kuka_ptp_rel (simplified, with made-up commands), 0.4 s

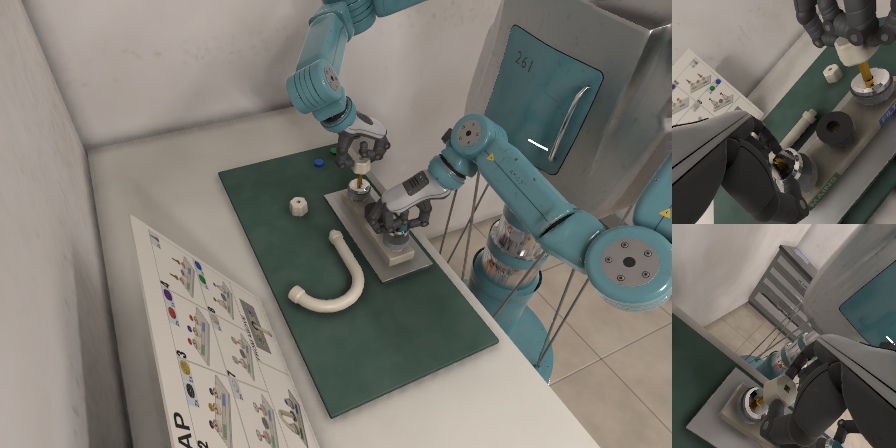R joints 72 26 -82 85 102 -104 -116, 378 -136 922, 0 0 -100, -100 5 0, 18, tips 18 23 107, 17 68 108, 7 45 63. L joints 51 22 -85 118 12 -90 78, 379 14 879, -1 0 -100, -98 18 1, 22, tips 17 -21 106, 17 -72 107, 6 -45 63. Torso joints 357. Base. Camera 754 497 1480, -33 -64 -70, -90 43 3

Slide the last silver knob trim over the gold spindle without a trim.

R: PTP_REL {A1 -0.07, A2 -0.05, A3 -0.05, A4 -0.14, A5 -0.07, A6 0.05, A7 -0.11}
R: GRIP(2.9)
L: PTP_REL {A1 -0.29, A2 0.06, A3 -1.74, A4 -2.01, A5 -1.07, A6 2.35, A7 1.09}
L: GRIP(7.4)
